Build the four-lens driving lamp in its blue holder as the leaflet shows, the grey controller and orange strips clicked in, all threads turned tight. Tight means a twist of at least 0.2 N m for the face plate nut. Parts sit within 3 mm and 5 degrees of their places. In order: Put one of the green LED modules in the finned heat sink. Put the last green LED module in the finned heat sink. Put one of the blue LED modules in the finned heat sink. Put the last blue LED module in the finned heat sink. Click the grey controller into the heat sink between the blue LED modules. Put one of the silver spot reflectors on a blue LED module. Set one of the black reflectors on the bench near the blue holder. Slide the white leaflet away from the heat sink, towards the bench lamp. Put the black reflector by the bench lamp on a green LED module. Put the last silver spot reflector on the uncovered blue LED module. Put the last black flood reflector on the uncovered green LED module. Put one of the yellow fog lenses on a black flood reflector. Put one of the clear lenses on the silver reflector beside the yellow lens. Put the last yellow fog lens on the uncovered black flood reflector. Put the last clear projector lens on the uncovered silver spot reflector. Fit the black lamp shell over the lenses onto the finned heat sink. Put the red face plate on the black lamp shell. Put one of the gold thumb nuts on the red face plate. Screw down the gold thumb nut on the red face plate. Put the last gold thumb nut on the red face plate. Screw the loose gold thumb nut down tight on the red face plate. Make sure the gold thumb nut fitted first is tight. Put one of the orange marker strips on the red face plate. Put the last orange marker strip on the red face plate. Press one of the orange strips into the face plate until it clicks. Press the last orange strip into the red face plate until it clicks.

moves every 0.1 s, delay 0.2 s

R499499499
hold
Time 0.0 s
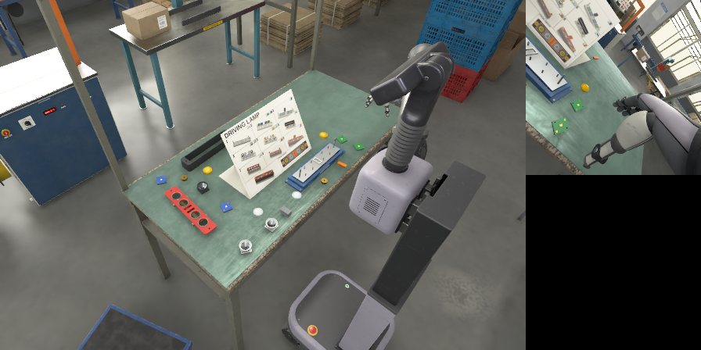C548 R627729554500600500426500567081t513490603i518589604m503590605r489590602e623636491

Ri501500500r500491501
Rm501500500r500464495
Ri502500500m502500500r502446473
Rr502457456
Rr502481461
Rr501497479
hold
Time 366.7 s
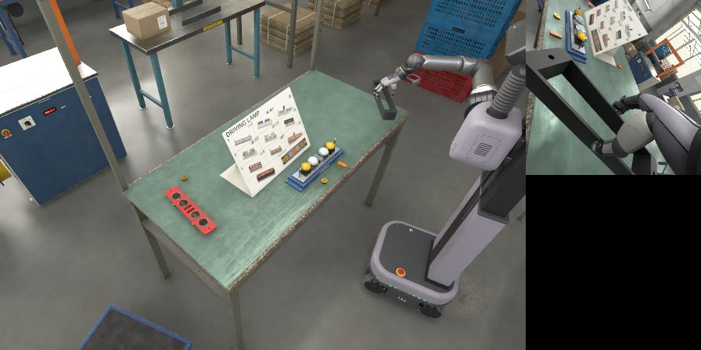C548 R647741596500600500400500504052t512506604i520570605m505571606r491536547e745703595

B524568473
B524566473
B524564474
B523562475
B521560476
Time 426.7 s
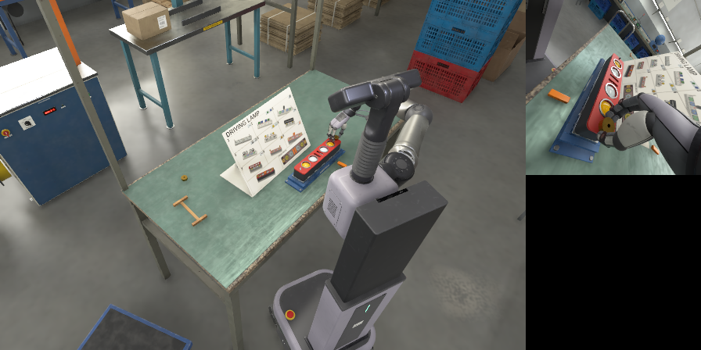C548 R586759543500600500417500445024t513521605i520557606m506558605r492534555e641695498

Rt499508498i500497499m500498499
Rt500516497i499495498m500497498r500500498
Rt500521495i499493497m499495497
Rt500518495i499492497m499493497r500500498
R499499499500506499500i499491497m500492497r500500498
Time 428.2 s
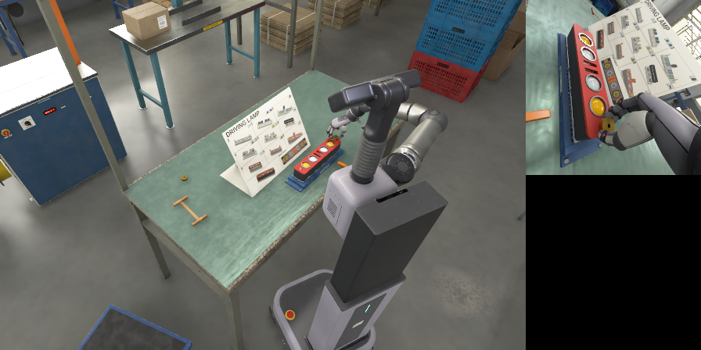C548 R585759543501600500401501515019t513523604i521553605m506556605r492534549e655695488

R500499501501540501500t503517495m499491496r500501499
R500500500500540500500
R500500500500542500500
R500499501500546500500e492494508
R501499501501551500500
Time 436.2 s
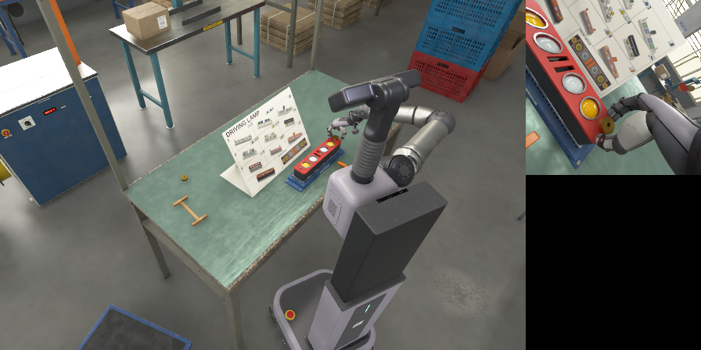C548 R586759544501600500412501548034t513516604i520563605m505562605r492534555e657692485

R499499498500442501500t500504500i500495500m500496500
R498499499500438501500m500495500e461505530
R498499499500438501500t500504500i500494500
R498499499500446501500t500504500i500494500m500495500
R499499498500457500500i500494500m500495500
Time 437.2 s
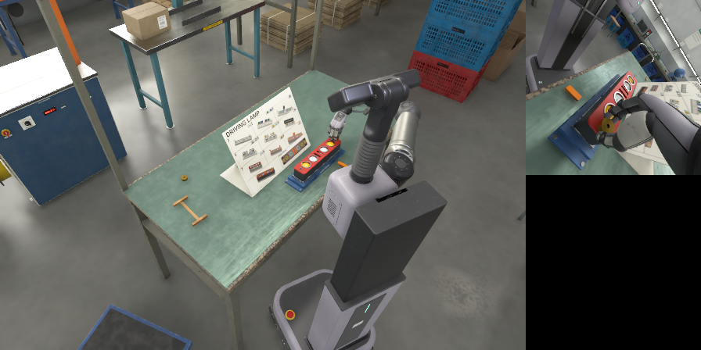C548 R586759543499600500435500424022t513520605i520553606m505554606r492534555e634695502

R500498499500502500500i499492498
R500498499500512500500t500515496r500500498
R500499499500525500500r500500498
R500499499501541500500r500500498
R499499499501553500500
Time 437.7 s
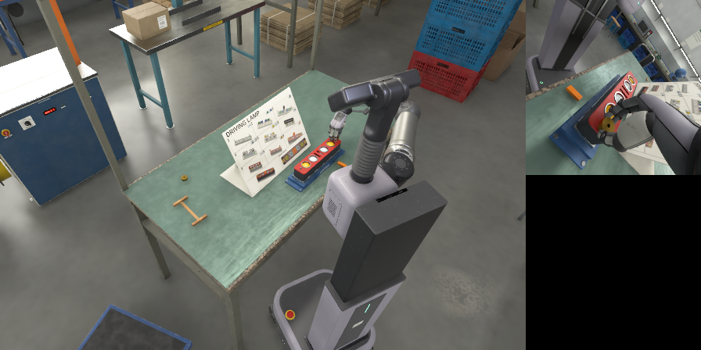C548 R586759543500600500433500425019t513522604i520553605m505555605r492534552e634695502

R499499500501561500500t503514496m500492497r500500498e546501470
R499499500500563501500
R499499500500559501500
R500499500501554501500r500501498
R500499500501548501500
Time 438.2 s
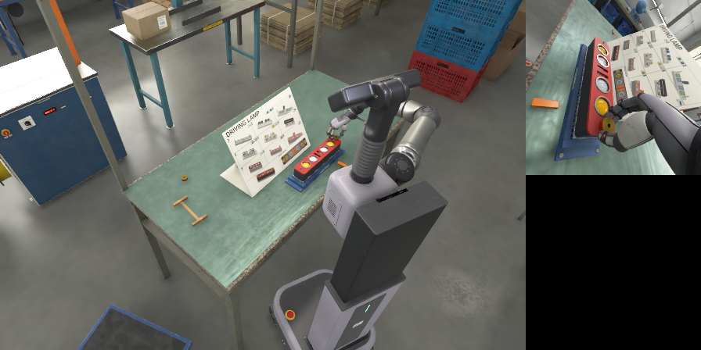C548 R586759543501600500400501491019t512522604i521553605m505555605r492534549e651694492

R500499500501543501500
R500499500501540501500
R500499500500539500500r500501499
R500499500500540500500e498493500
R500499500500542499500
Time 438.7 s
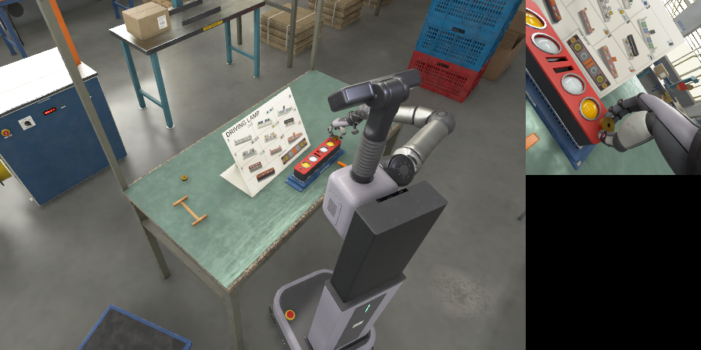C548 R586759543500600500419500559019t513522604i521554605m505555605r492535547e658692484

R501499500501547500500
R501499500501553500500
R501499500501559500500
R501499500501562500500e458483528
R501499500501564499500
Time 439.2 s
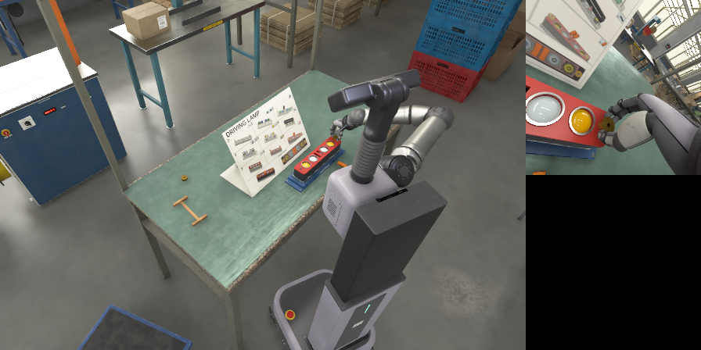C548 R586759544500600499472501596019t513522604i521554606m505555605r492536547e654688487

R501499500501563500500t501511497i498493498m500495498
R501499500501555500500t500504499i499498499m500499499
R500499499501542500500t499500500i500501500m500501500
R500499499500515499500t500499500i501503500m500503500e489501505
R500499499500488499500t500498499i501504500m500504500
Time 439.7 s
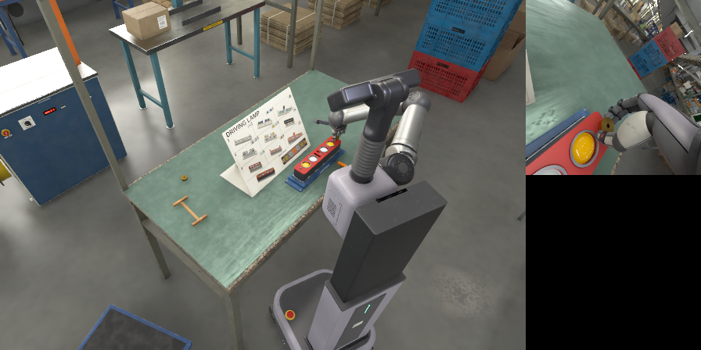C548 R586759544500600500558500581020t514520604i520553605m505554605r492536547e635681498

R500499499500463500500t501497500i500505500m500505500
R499499499500448500500t500496500i499507500m500506500r500499504
R499499498500440500500t499496500r500498505e549513475
R498499498500438500500t499498500r500498506
R498499498500439500500t499501500r500499505
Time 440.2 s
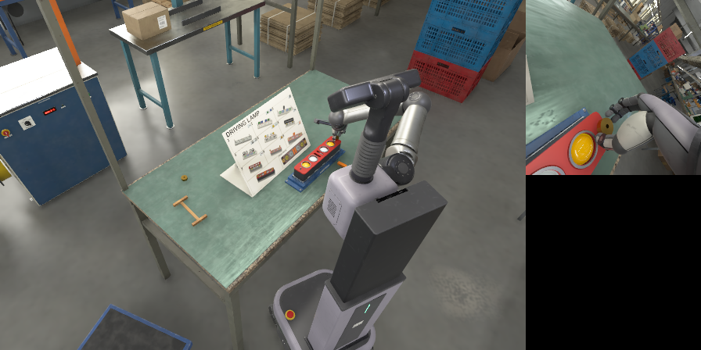C548 R586759544500600500544500590031t514516604i521559605m505560605r492536547e639682496

R498499498500441500500
R499499498500446500500m500500501r500500502e526516480
R499499499500452500500
R499499500501457501500r500500501
R499499500501461501500
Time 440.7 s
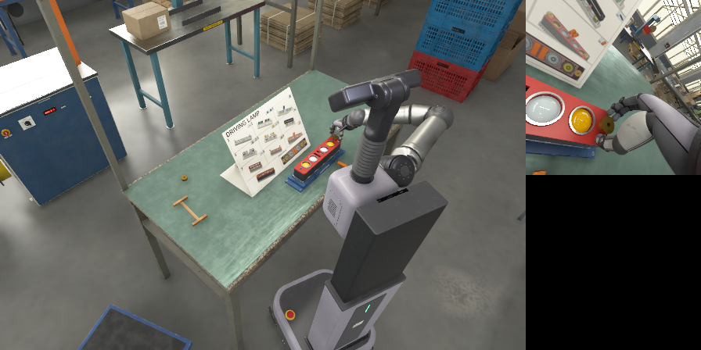C548 R586759543501600500457501591034t512516604i520563605m505563605r492534555e656689486

R499499500501462500500
R499499499500462500500
R499499499500458500500
R499499499500454500500
R499499499500448500500
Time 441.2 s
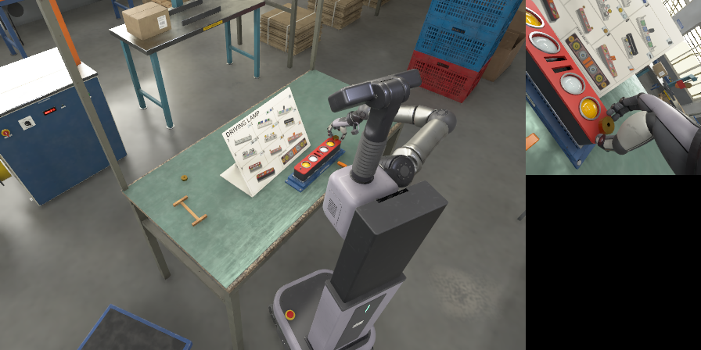C548 R586759544500600500414500551034t512516604i520563605m505562606r492534555e657691485

R499499498500442500500t500503501i500496500m500495500
R498499498500438501500t500504501i500495500m500494500
R498499498500438501500t500504500i500495500m500494499e458507530
R498499499500446501500t500505500i500495500m500499500
R499499498500457500500t500506500i500495500
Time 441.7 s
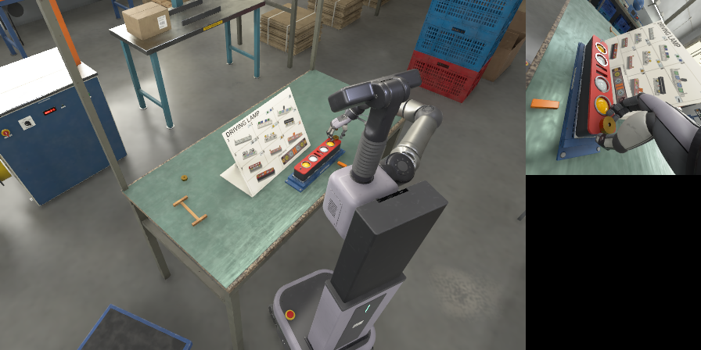C548 R586759543501600500403501476029t513518605i520560605m505559606r492534555e648693494

R500499498500474500500t500500499i500495500m500501500
Rt500503499i500499499m500498499
Rt500510497i499497499m500495498r500500499
R500499499500499499500t501513497i499497499m500494498r500500497
Rt500510498i499498499m500496499
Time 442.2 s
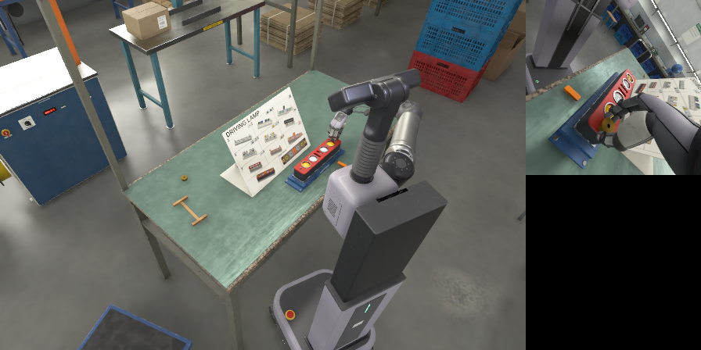C548 R586759543500600500432500427023t513520604i520554605m505557605r492534555e635695501

Rt500510498i500497499
R499499499500502500500t500511498i500496499m500495499r500500498
R499499499500512500500t500512497r500500498
R499499499500525500500m500495498r500500498
R499499499501541500500i499496499r500500498
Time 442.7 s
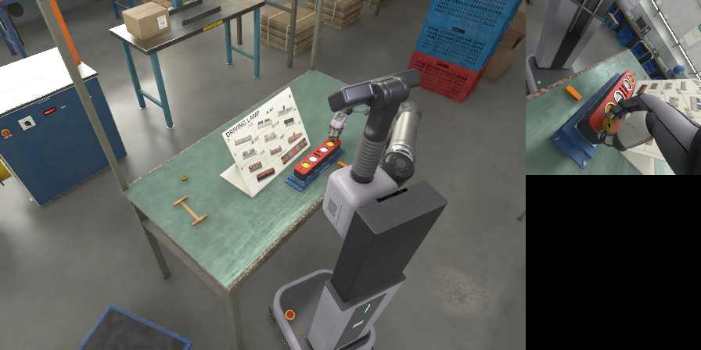C548 R586759543500600500432500426021t513522604i520554605m505556605r492534552e635695502

R499499500501553500500t501512497r500500498
R499499500501560500500i499495499m500494498r500500498
R499499500500561501500t502512497r500501498
R499499500500558501500t502513496i499494498m500493497e532500473
R499499500500553501500t502514496i499493498m499492497
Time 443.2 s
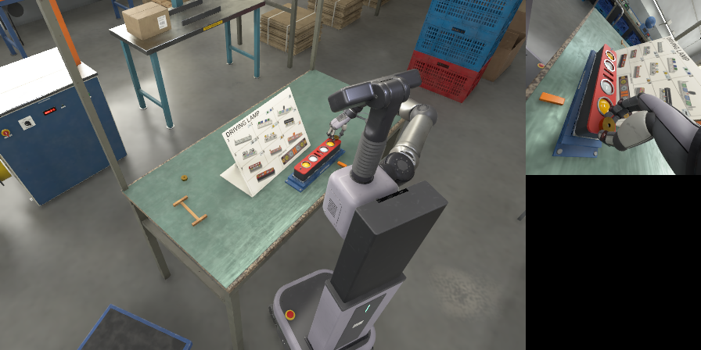C548 R586759543501600501403501477020t512523604i520555605m505556605r492534549e648693494

R499499501501547501500r500501499
R499499501501542501500
R499499501501539501500i498493498
R499499501500538501500
R499499500500539500500e496491501
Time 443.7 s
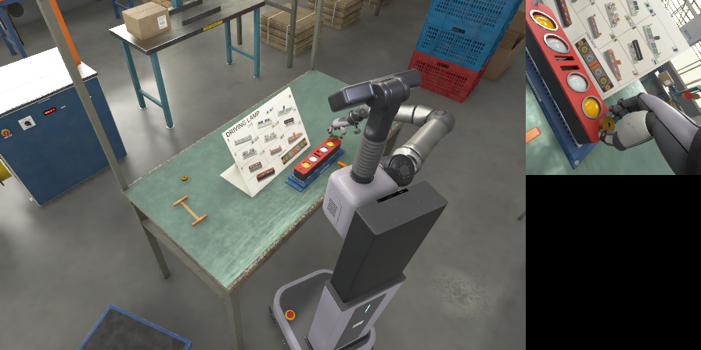C548 R586759543501600500414500551019t514523604i521555605m505556605r492535547e657691485

R500499501500542500500
R500499501500548500500
R500499501501554500500
R500499501501560500500t499514496r500501500
R501499501501563500500
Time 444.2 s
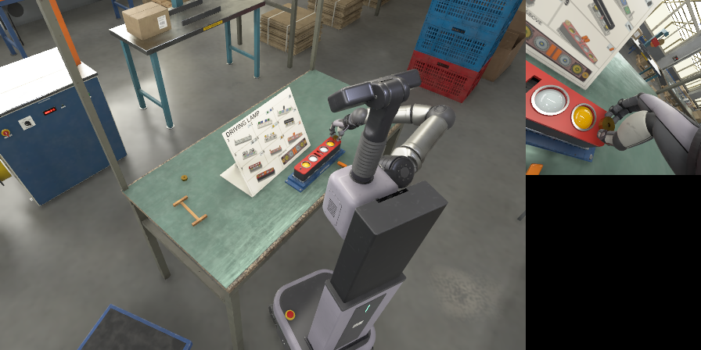C548 R586759543500600499458501591019t514523604i520555605m505555605r492535547e655687486

R501499501501564500500
R501499501501562500500t499511497i499495499m500496499e451492525
R501499500501555500500t500504499i500499500m500499500
R501499499501542500500t501500500i500502500m500501500
R501499499500516500500t501499500i500503500m500503500
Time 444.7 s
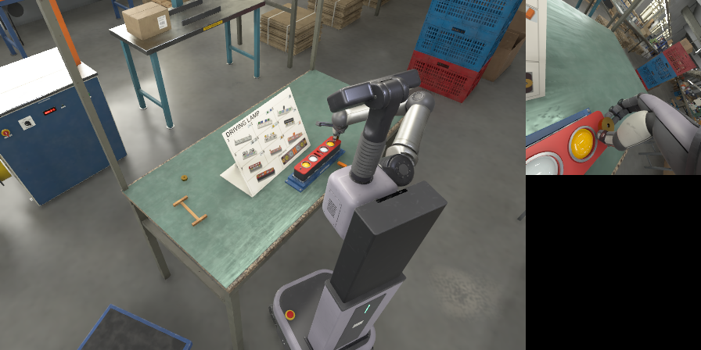C548 R586759544500600500546500589020t513522605i520554605m505554604r492536547e637680497

R500499499500489500500t501499500i500504500m500504500
R500499500499464500500t501498500i500505500m500505500e529503488
R500499499499449500500t500497499i500506500m500505500r500498503
R499499498500441500500t499497499r500498505
R499499498500438500500r500498506
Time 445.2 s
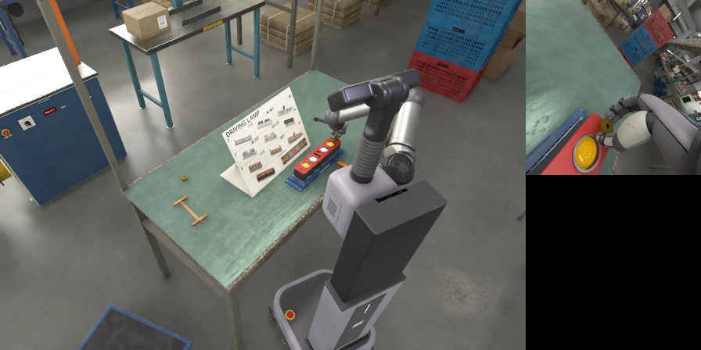C548 R586759544500600500560500580028t514518605i520558605m505559605r492536547e633679498

R498499498500439500500t499499500r500499505
R498500498500441500500m501501500e537519476
R498500498500446500500t500501500r500500502
R499500499500451500500
R499499500501457501500t500501500
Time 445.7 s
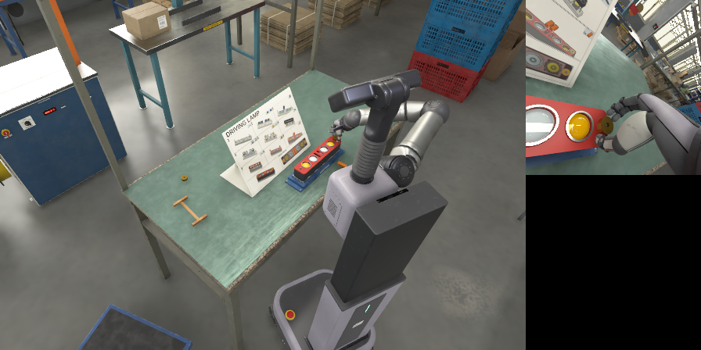C548 R586759544500600499476501597035t513515604i520563605m505562605r492534554e652685488

R499498500501461501500e505508497
R499498500501463500500
R500499500500463500500
R500500499500460500500
R499500498500456500500
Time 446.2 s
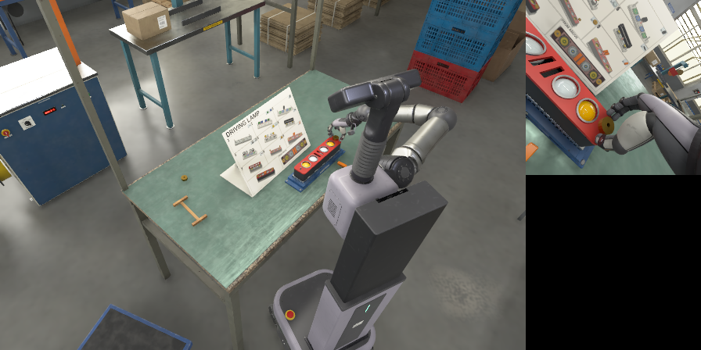C548 R586759544500600500422500563034t513516604i520563605m506563605r492534555e657689485

R499499498500449500500
R498498498500444500500t500503500i500496500m500497500
R498498499500440501500t500504500m500496500
R498499499500439501500i500495500m500496500
R498499499500446501500t500503500i500495500m500496500
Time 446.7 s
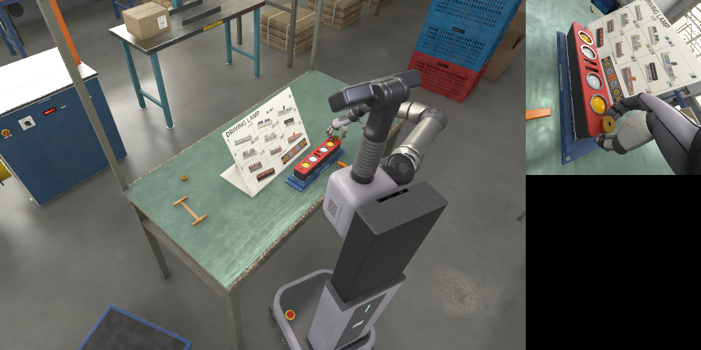C548 R586759543501600500400501500033t513517604i520562605m506562605r492534555e652692491

R499499498500457501500t500503500i500495500m500496500
R499499498500474500500i500495500m500496500
R500499499500487500500t499498500i500501500m500496500
R500499499t499500500i500499500m499500500
Rt500507499i499497499m500499499
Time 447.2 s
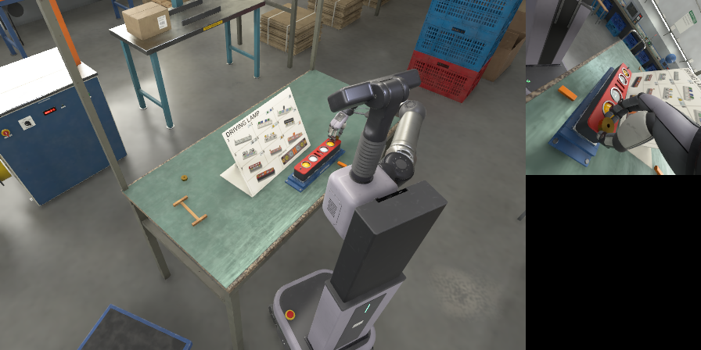C548 R586759543500600500426500433023t513520604i520555606m506556605r492534555e637693501

Rt501512497i499493498m500496498r500500497
Rt501509498i499495499
Rt501509498i499494499
Rt500504499i500497499m500498499r500500501
Rt500499500i500500499m500501500r500500502
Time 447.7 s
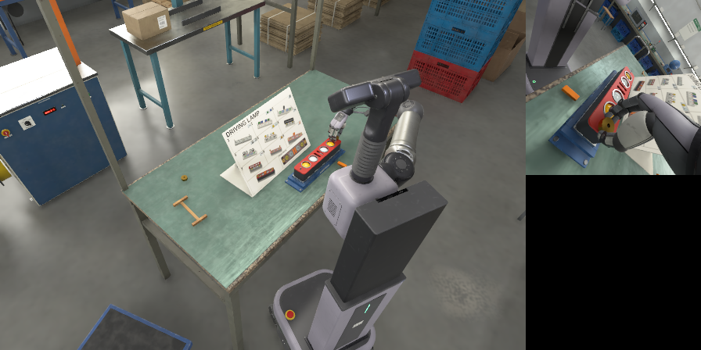C548 R586759543500600500428500430021t513522604i520554605m505556605r492534553e636693501

Rt500498500i500502500m500502500
Rt500497500i500503500m500503500
Rt500496500i500504500m500504500
Ri500505500m500504500
Rt500498500i500505500m500503500r500500501
Rm500502500
hold
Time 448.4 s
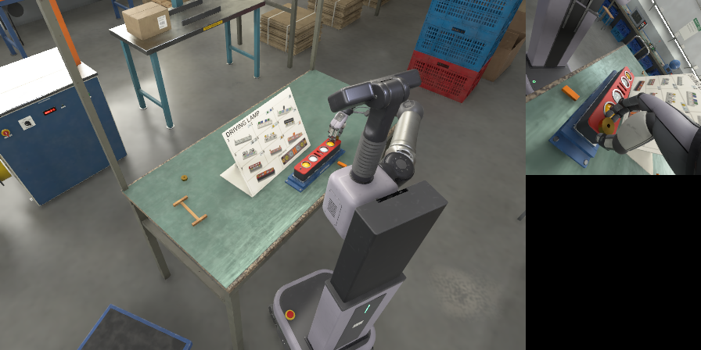C548 R586759543500600500428500430030t512517604i520559605m505560605r492534554e636693501

hold
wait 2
Re503505499
Re505510499
hold
Re503508500
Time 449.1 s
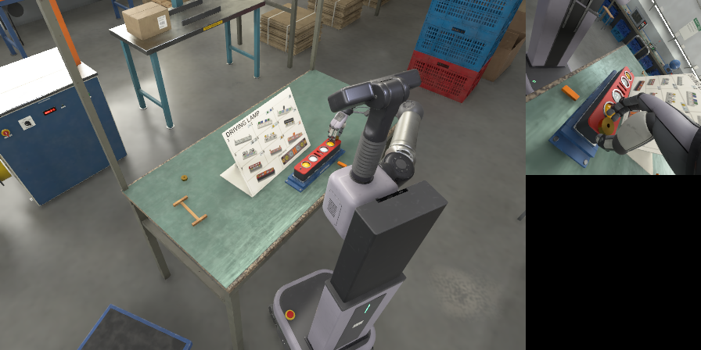C548 R586759543500600500428500431033t512516604i520562605m506562605r492534555e636694501

hold
hold
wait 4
R499499499500501500500t500505500i500495500m500496500
hold
Ri500495500m500496500
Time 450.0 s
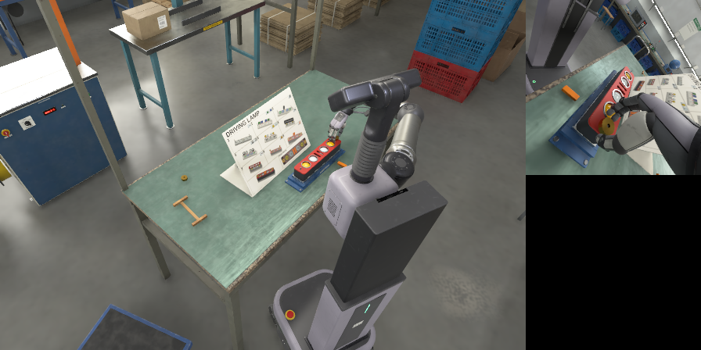C548 R586759543500600500428500431033t512516604i520562605m506562605r492534555e637697501

R499500499t500504500i500495500m500496500
Rt500498500i500495500m500496500
Rt500498500i500495500m500496500
R499499499t500501500i500499500m500501500
Rt501508499i499498499m500498499r500500499
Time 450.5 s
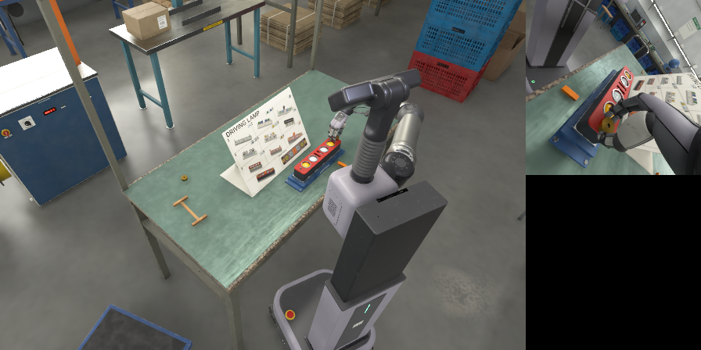C548 R586759543500600500427500431023t512520604i520555605m506556605r492534555e637697501

Rt501514497i499495498m499496498r500500497
Rt501516496i499492498m499494498
Ri499492498
R499499499500507500500i498491498m500493498r500500498
R499499499500518500500r500500498
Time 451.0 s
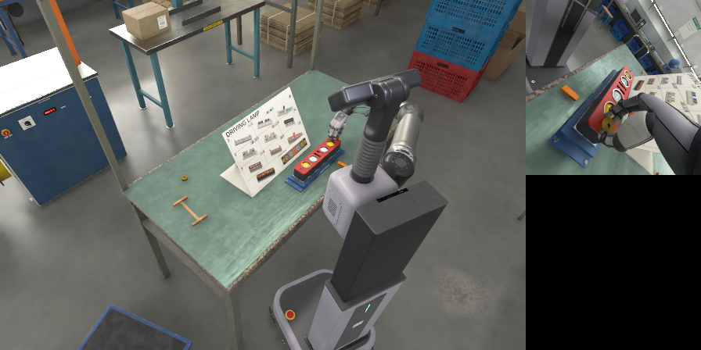C548 R586759543500600500427500431020t512522604i520554605m505555604r492534553e637697501

R499499499500534499500t502515496r500500498
R499499499501549499500i499492497r500500498
R499500500501559500500
R499500500501563501500r500501498e541501468
R499499500500561501500
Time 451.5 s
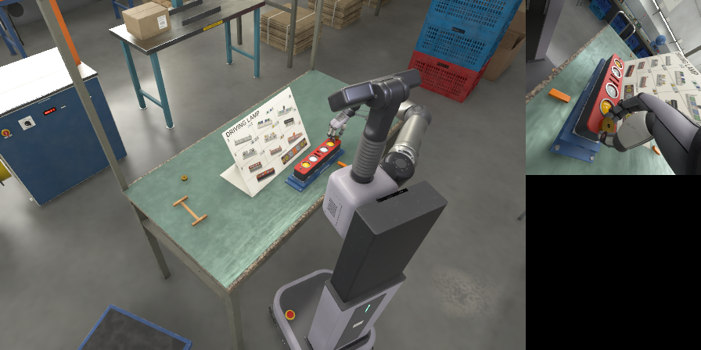C548 R586759543501600500409501459020t512522604i520553606m505554605r492534550e645696497

R499499500500555501500
R499499500501549501500r500501499e518502482
R499499500501545501500
R499500500500543501500
R500500500500543500500
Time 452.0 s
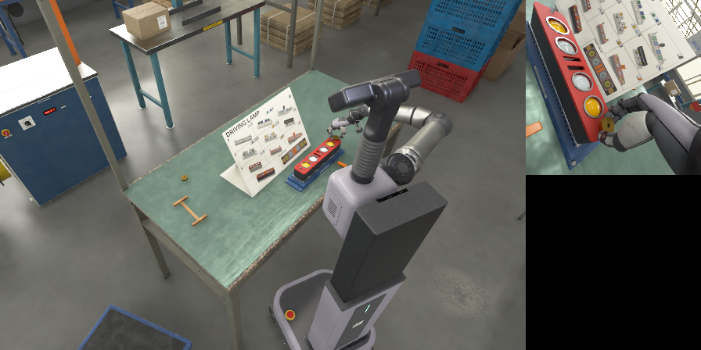C548 R585759543501600500409501542020t512522604i520553605m505555605r492535548e658696486

R500499500500546500500
R500499500501551500500
R500499500501556500500e480489518
R500499500501561500500
R500499500501565500500
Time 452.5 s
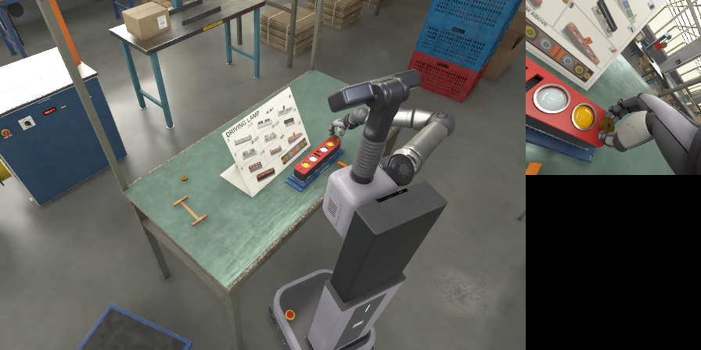C548 R585759544501600499455501589020t512522604i521554605m505555605r492536547e658694485

R500499500501567500500
R500499500501562500500t501507499i499496499m500497499e451490528
R500499499501552499500t500501500i500501500m500501500
Rt500499500i500502500m500502500
R500499499500501500500t500498500i500503500m500503500
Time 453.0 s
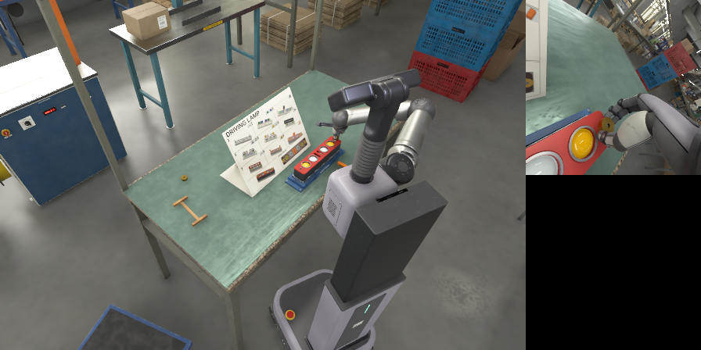C548 R586760544500600500546500589020t512521604i521554605m505555605r492536547e641687497

R500499499500473500500t500497500i500504500m500504500
R500499499500451500500t501495500i500506500m500505500r500499502
R499499498500439500500m500504500r500499504e550515472
R498499498500433500500t501498500i499504500m500503500r500498505
R498499498500434500500r500499505
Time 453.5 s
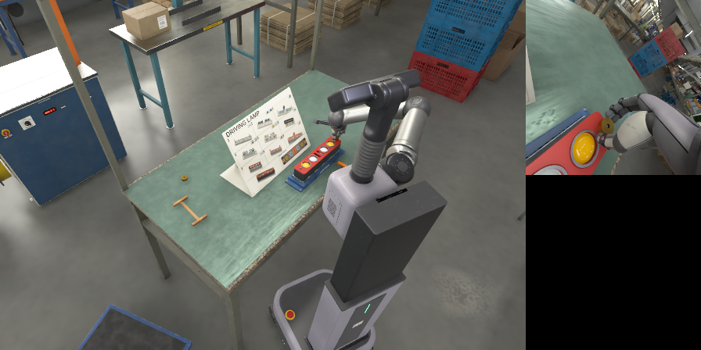C548 R586760544500600500544500590029t512517604i521559605m505560605r492535548e641687497

R498499499500437501500t500501500r500500504
R499499499500443501500
R499499499500448501500
R499499500501453501500r500500501
R499499500501456501500
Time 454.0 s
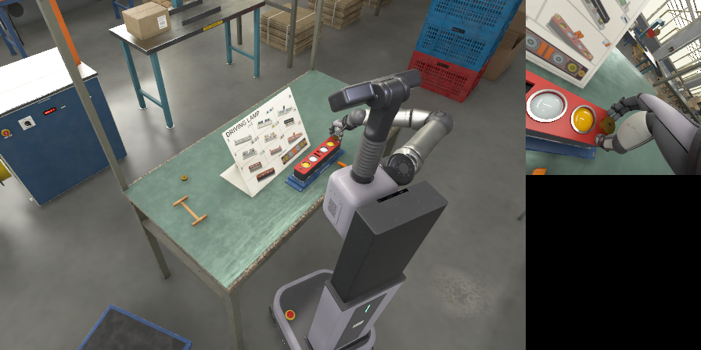C548 R586760543501600499453502588034t513516604i520563605m505563605r492534555e658694485

R499499500501456501500
R499499499500454501500
R499499499500448500500
R499499499500442500500
R498498499500436501500t500505500i500495500m500496500e465504530
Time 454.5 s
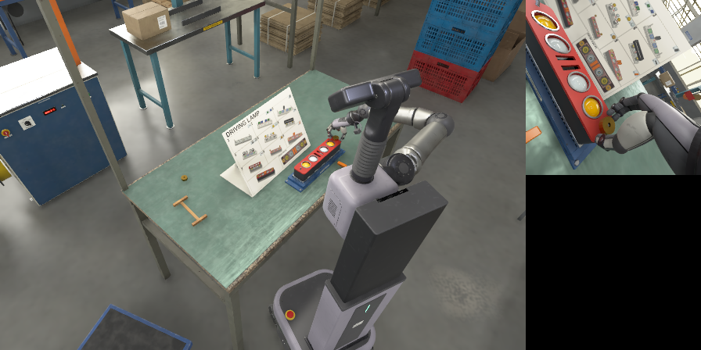C548 R586760543501600500408501539034t513516604i520563605m505563605r492534556e657695486

R498498498499433501500
R498499498499437501500t500505500m500495500
R498499498500447501500t500504500i500495500m500495500
R499499498500462501500t500504500i500495500m500496500
R499498498500479500500t500499500i500495500m500495500
